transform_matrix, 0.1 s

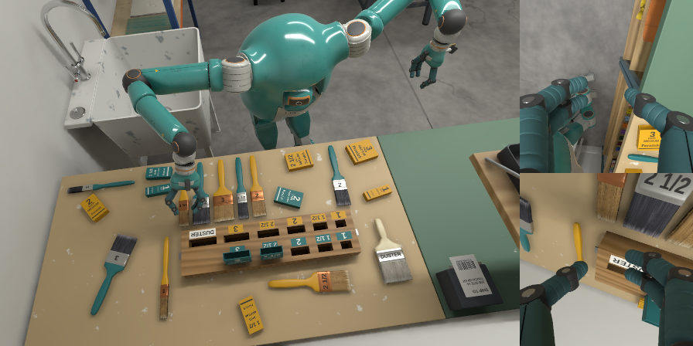R 408 -547 113, 44 -34 -83, 7 94 -35, 41, tips 0 -30 145, 12 29 147, -12 29 146. L 276 422 177, -1 1 -100, 99 -16 -1, 41, tips 0 29 146, 12 -29 147, -12 -29 147. Base. Camera 842 -411 1010, -46 14 -88, 37 93 -5
right matrix: -0.894 0.068 0.444 0.408 -0.098 0.935 -0.340 -0.547 -0.438 -0.347 -0.829 0.113; gripper: 0.041; thumb: 0.000 -0.030 0.145; index: 0.012 0.029 0.147; middle: -0.012 0.029 0.146
left matrix: 0.158 0.987 -0.006 0.276 0.987 -0.158 0.008 0.422 0.006 -0.007 -1.000 0.177; gripper: 0.041; thumb: 0.000 0.029 0.146; index: 0.012 -0.029 0.147; middle: -0.012 -0.029 0.147
base: 0.000 0.000 0.000

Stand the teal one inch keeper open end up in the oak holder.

right matrix: -0.847 0.409 0.340 0.376 0.305 0.897 -0.320 -0.563 -0.435 -0.167 -0.885 0.111; thumb: 0.000 -0.029 0.145; index: 0.012 0.028 0.146; middle: -0.012 0.028 0.146
left matrix: 0.157 0.988 -0.006 0.276 0.988 -0.157 0.008 0.422 0.007 -0.007 -1.000 0.177; gripper: 0.042; index: 0.012 -0.029 0.146; middle: -0.012 -0.029 0.146
